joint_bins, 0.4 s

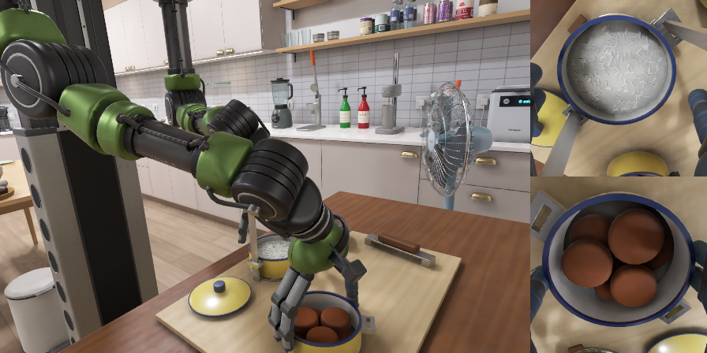R joints -19 30 43 39 -53 109, 615 23 53, 0 0 -100, -32 -95 0, 113, tips 0 -66 146, 12 64 147, -12 64 147. L joints -22 -9 102 -36 -75 -113, 436 148 92, 0 0 -100, 76 65 0, 124, tips 0 70 147, 12 -71 148, -12 -71 147. Torso joints 812. Base. Camera 831 -320 383, -64 72 -27, 76 65 -6

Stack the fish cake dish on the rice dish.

128 123 144 124 118 136 190 128 142 129 128 116 129 128 116 129 135 129 174 126 82 112 255 128 129 128 128 128 128 128 127 128 128 128 128 128
